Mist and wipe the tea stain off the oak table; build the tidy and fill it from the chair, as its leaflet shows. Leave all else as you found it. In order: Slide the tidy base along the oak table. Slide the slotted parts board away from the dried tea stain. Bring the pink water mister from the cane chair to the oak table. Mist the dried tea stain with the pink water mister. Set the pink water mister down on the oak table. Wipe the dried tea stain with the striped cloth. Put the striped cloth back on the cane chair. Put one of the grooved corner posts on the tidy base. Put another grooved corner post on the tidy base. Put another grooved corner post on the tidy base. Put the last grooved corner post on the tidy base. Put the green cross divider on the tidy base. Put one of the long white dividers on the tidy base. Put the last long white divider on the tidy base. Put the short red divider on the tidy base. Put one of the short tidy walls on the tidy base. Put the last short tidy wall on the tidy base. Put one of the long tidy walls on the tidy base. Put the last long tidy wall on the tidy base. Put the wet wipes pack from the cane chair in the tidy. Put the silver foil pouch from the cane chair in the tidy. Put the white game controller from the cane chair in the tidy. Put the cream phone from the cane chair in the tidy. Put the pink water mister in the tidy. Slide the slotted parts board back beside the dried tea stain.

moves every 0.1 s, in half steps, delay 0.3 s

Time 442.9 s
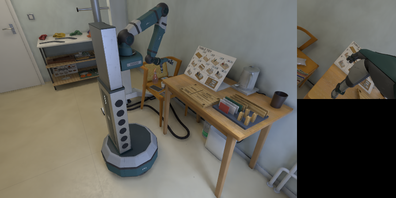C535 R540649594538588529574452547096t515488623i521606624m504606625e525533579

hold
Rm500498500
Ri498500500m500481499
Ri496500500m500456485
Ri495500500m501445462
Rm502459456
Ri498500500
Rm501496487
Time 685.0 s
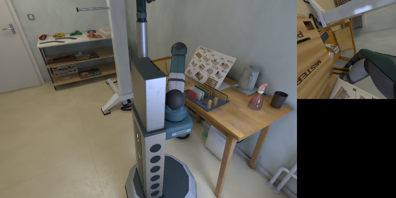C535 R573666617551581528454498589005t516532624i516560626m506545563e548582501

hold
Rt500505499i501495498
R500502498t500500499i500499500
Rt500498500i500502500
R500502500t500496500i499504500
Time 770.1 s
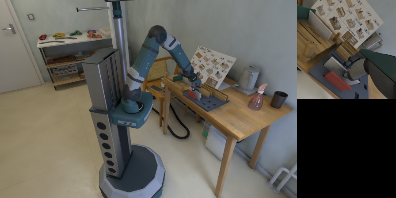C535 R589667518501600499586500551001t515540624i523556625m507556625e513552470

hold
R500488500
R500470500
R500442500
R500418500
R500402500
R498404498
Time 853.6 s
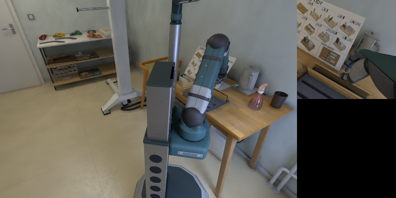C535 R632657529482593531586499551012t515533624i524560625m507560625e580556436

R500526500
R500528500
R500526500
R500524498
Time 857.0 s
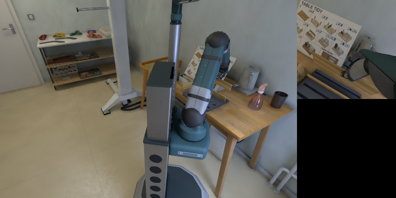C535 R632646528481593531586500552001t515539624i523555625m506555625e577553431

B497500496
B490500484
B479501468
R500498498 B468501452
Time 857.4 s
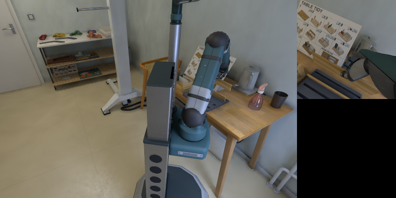C535 R632646528481593531586500551001t515539624i523555625m506555625e577553431

R500498496 B460502440
R500498498 B455503432
B453503429
B454503432
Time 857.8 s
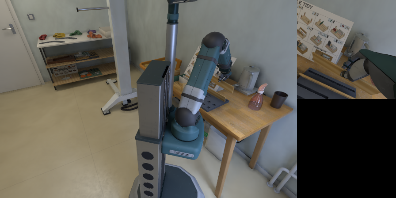C535 R636646520485593532591500542001t515539624i523555625m506555625e573553430

B459502438
B466502449
B476501464
R500500500 B487501481
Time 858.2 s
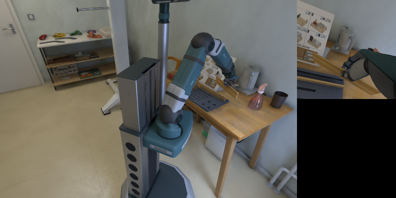C535 R640646501493593535598500521001t515539624i523555625m506555625e557553427

B492500494
R500500500 B486500499
B472500500
B458500500
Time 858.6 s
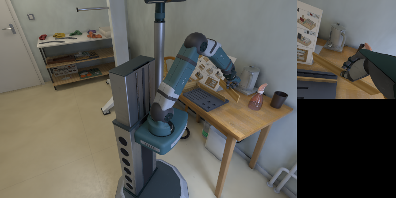C535 R641646495495593536599500514001t515539624i523555625m506555625e553553427

B447500500
B441500500
B438500500
B439500500
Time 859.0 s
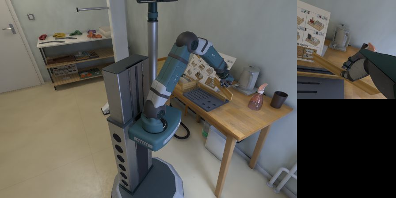C535 R627646504495593536599500514001t515539624i523555625m506555625e539553436

B444500499
B453500499
B466500499
B480500500
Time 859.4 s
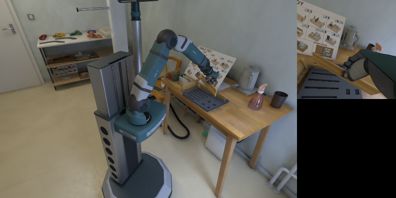C535 R609646516495593536599500514001t515539624i523555625m506555625e523553447

hold
hold
hold
hold
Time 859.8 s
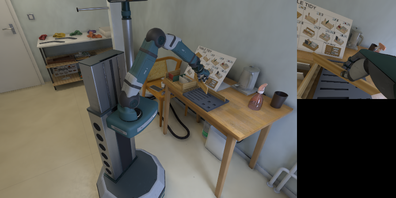C535 R598646523495593535599500514001t515539624i523555625m506555625e510553455

hold
R500500500
hold
hold
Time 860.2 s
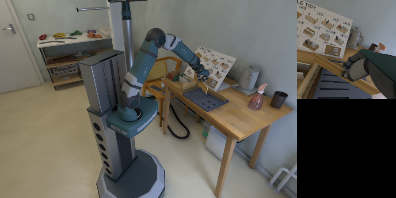C535 R598646523495593536599500514001t515539624i523555625m506555625e510553455

R476500532500494500500
R453500565500488502500
R441502581500484502500
R441502581500484502500
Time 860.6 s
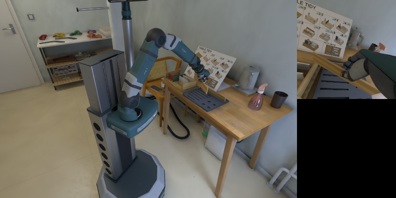C535 R597646525494593536599500515001t515539624i523555625m506555625e510553456

R439500579500484502500
R437498579500484502500
R433500577500484502500
R429502575500484504500
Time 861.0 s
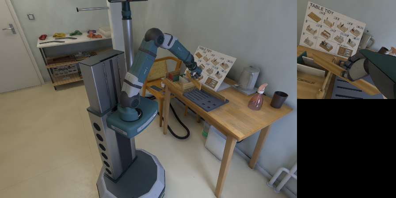C535 R585647541488593534596502527001t515539624i523555625m506555625e507554461

R427500575502484504500
R427500573502484502500
R425500571500484502500
R429502565500486502500
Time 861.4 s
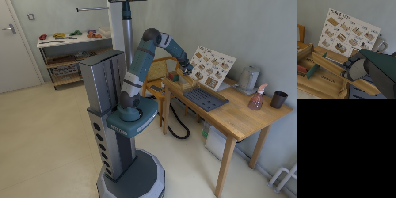C535 R571647556483593533592504538001t515539624i523555625m506555625e504555467

R452502541500492502500
R480498516t501517493
hold
hold
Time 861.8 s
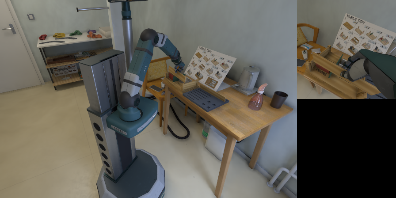C535 R558647568478593531588505547001t515539624i523555625m506555625e501556472

R498500502500500500500
hold
R498504504
R494512508502500500500
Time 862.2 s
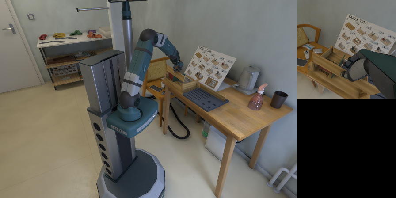C535 R557647569478593531588505547001t515539624i523555625m506555625e501556472

R494514510
hold
hold
hold
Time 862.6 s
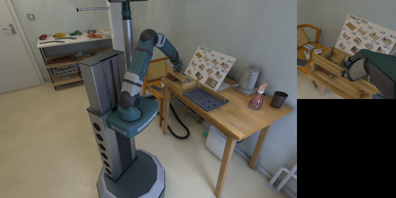C535 R556649570478592532588505547001t515539624i523555625m506555625e502557473

R500502500
R500506502
R500508502
R500510500
R500508496
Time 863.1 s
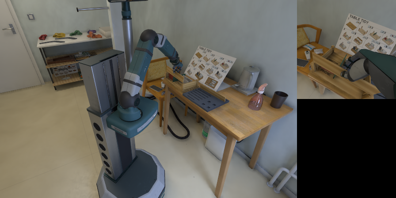C535 R556650571478592532588505547001t515539624i523555625m506555625e502558474

R500508496
R500510498
R500514500
R500510500
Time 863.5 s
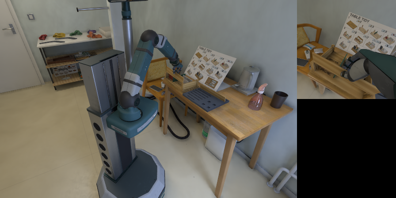C535 R556652571478592532588505547001t515539624i523555625m506555625e502558474

R500504498
hold
hold
R500516502
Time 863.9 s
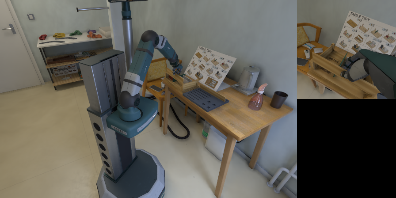C535 R556654571478592532588505547001t515539624i523555625m506555625e503559475

R498532502
R498540502
R498538500
R498540500500500500500
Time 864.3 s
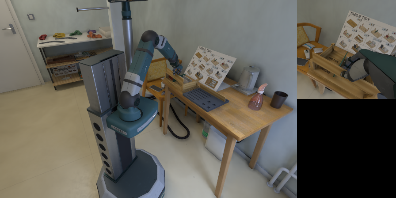C535 R556655570478592532588505547001t515539624i523555625m506555625e503559475

R498536502
R498524502
R500508500
hold
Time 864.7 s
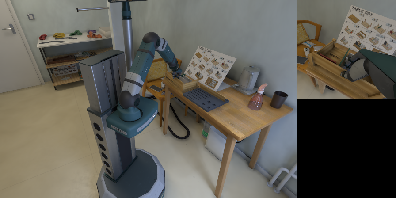C535 R556663571478592532588505547001t515539624i523555625m506555625e505562478

hold
hold
hold
hold
R498500500
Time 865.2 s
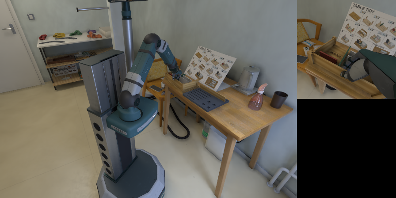C535 R556666571478592532588505547001t515539624i523555625m506555625e506564480

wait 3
Rt500508497i499495498m500495497
Rt499500500i500499500m500499500
Rt500498500i500502500m500502500
Rt500497500i500505500m500504500
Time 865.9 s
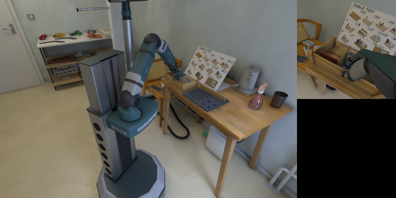C535 R556666571478592532588505547001t515539624i523555625m506555625e506564480

Rm500504500
Rt500498500
Rm500502500
Rt501499500
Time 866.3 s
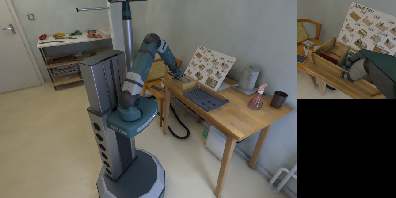C535 R556666571478592532588505547006t514536624i523557625m506557625e506564480

Rt501499500i500501500
Rm501501500
Rt500499500
hold
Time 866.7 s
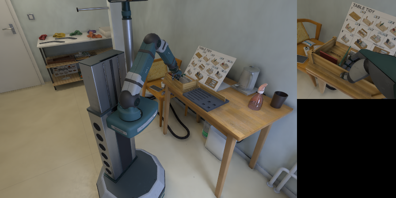C535 R556666571478592532588505547011t515534624i523560625m506560625e506564480

hold
R500478500
R502454498
R516436490498500498500
R536436482496500496500
R562458471494498492500
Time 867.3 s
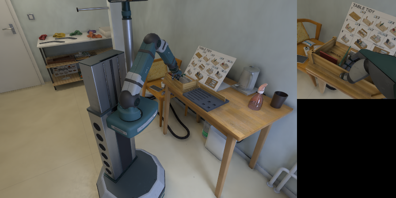C535 R556665571478592532588505547013t515533624i523560625m507561625e505563479

R584486459490498490500
R593500453488498490500
R597502451488498490500
R595502447490498488500
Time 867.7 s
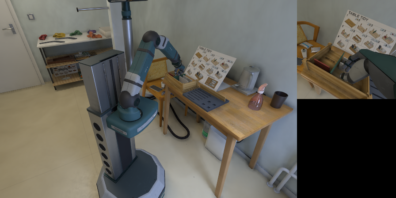C535 R565654566481594528588503547013t515533624i523560625m507561625e507560474

R595504445490498490500
R593504441488498490500
R589502437488498490500
R587502433488498490500
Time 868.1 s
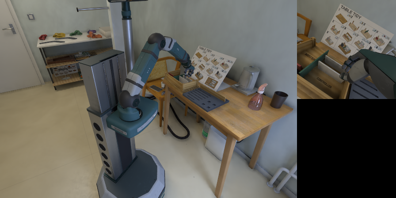C535 R583654557487597521588501548013t515533624i523560625m507561625e513562472

R585502431488498492500
R585504431488498492500
R583502429488498492500
R583502427488498494500
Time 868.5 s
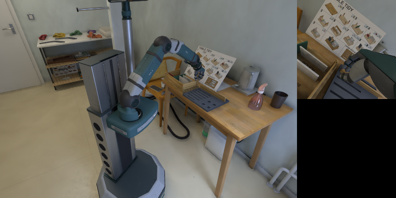C535 R604655543494599511587499550013t515533624i523560625m507561625e522567469

R577502431488498494500
R549502455492498496500
R520500482
hold
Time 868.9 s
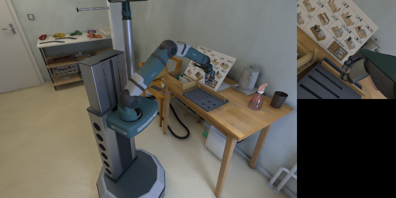C535 R619655531498600503586500551013t515533624i523560625m507561625e528570466

hold
hold
hold
R500522500
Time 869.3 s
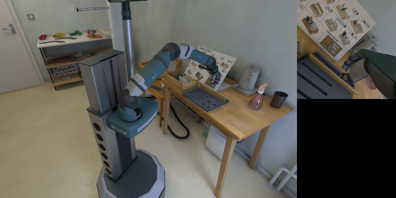C535 R625656525500600499586500551013t515533624i523560625m507561625e531573465

R500544500
R500548500
R500538500
R500530500
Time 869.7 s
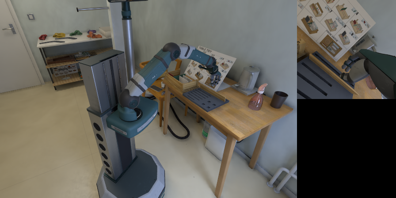C535 R625657525500600500586500551013t515533624i523560625m507561625e531573465

R500530500
R500530500
R500526498
R500518498
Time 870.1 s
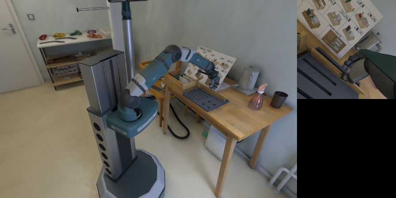C535 R625666525500600500586500551013t515533624i523560625m507561625e534576466

hold
R498500500
hold
Rt500504500i500496500m500495500
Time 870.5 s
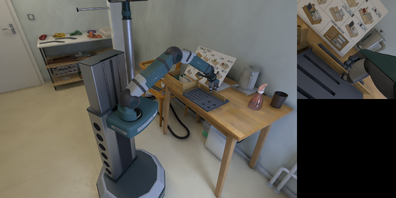C535 R626671525500600500586500551013t515533624i523560625m507561625e535578467

hold
Rt500504500i500496500m500495500
Rt500504500i500496500m500495500
Rt500500501i500496500m500499500
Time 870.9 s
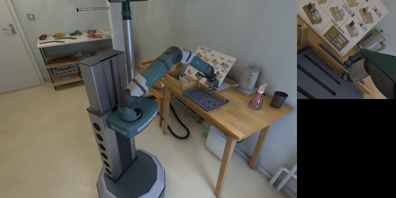C535 R625671525500600500586500551009t515535624i523559625m507559625e535578467

Rt500499500
Rt501508497i500498499m499496498
Rt502516494i499495497m499492496
Rt502521492i498492496m499490495
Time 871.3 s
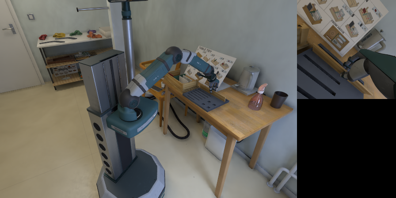C535 R625671525500600500586500551005t515536625i524555626m507556626e535578467

Rt502519493
hold
hold
R500488500
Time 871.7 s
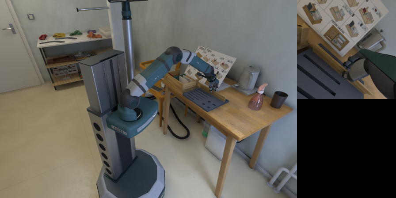C535 R625671525500600500586500551001t515539624i524555625m507555625e535578467

R500470500
R500440500
R500414500
R500400500
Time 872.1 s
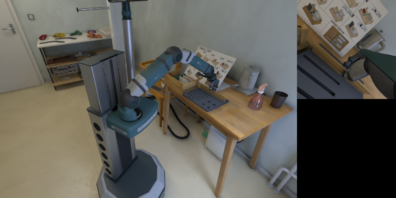C535 R625670525500600500586500551001t515539624i523555625m507555625e535578467

R500404498
R500440498
R500478500
R500498500
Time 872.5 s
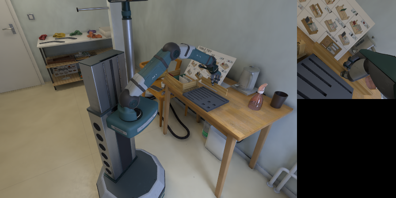C535 R625652525500600500586500551001t515539624i523555625m507555625e531572465

hold
B500500499
B500500491
B500500477
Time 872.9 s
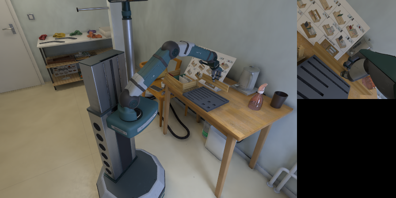C535 R625647525500600500586500551001t515539624i523555625m507555625e529570464

R502500498 B500500459
R502500496 B500500445
B500500435
R500498498 B500500430
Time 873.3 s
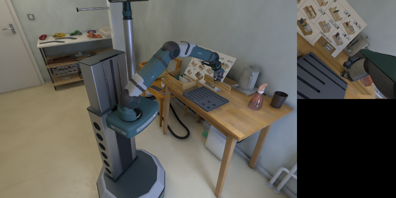C535 R630647515500600499589500546001t515539624i523555625m507555625e531570459

B500500430
B500500434
B500500443
B500500457
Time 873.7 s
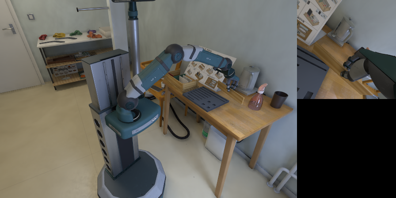C535 R642647480500600499596500528001t515539624i523555625m507555625e533570445

R498498502 B500500474
B499500490
R500500504 B492500497
R500500502 B481500496
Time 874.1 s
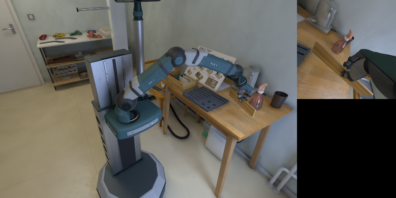C535 R646647456500600500599500515001t515539624i523555625m507555625e534570436

B469500491
B458500487
Rt501517493 B448501484
B441501481
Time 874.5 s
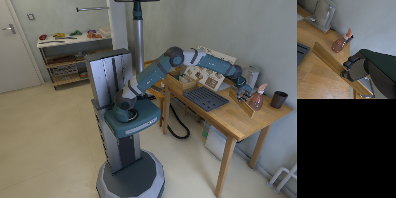C535 R643647458500600500599500514001t515539624i523555625m507555625e532570438

B436501481
B432501481
R500500498 B431501479
B433501479
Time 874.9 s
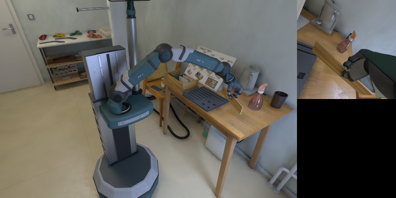C535 R632647468500600500600500509001t515539624i523555625m507555625e520570452

B438501481
R500500500 B444501483
B452501486
B461501489
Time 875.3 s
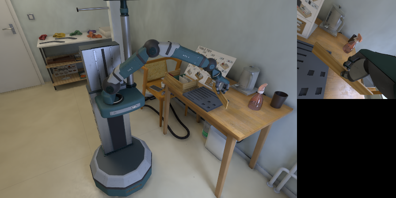C535 R618647482500600500600500503001t515539624i523555625m507555625e506570473

B473500493
B485500497
hold
hold
